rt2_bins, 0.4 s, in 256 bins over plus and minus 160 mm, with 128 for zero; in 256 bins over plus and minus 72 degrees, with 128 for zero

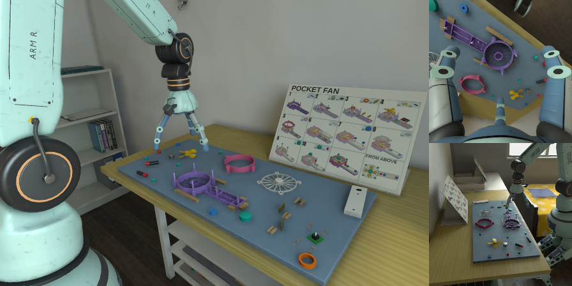R 341 51 175, -1 0 -100, 0 100 0, 142, tips 0 -82 147, 71 41 147, -71 41 147. Base. Camera -111 -498 441, 67 64 -37, 67 -74 -6

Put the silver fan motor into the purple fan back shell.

0 128 128 112 128 128 128 0 128 128 128 128 128 128 128 128 128 128 128 128
